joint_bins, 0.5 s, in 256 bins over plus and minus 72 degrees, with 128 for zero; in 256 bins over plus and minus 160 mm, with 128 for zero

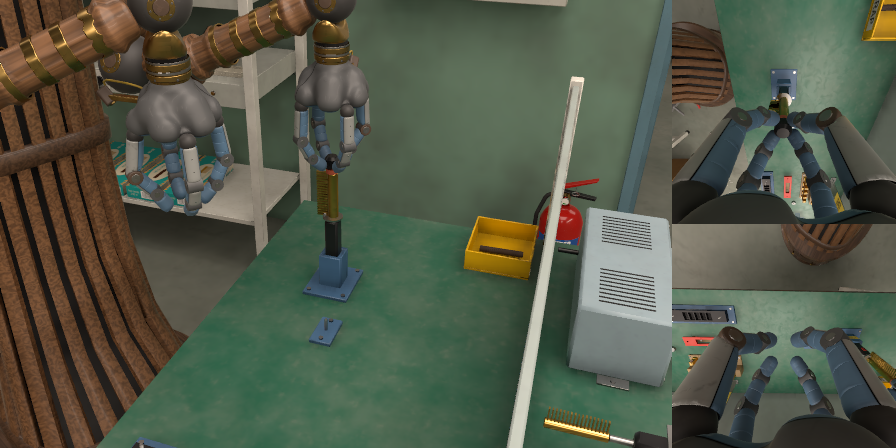R joints 30 38 -75 107 40 -113 -12, 572 -24 1074, 0 0 -100, 33 95 0, 36, tips 0 -28 179, 27 0 179, 0 28 179, -28 0 179. L joints -55 24 75 111 -26 -115 -140, 573 286 1032, 0 0 -100, 34 94 0, 22, tips 0 20 179, 22 -1 179, 0 -22 179, -20 0 179. Torso joints 600. Camera 1369 -505 1550, -61 61 -50, 71 70 -1

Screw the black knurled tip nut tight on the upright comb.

128 128 128 128 128 128 128 46 128 128 128 128 128 128 128 128 128 128 128 128 123 145 145 128 110 137 188 48 128 135 128 134 128 128 128 122 128 121 128 128 128
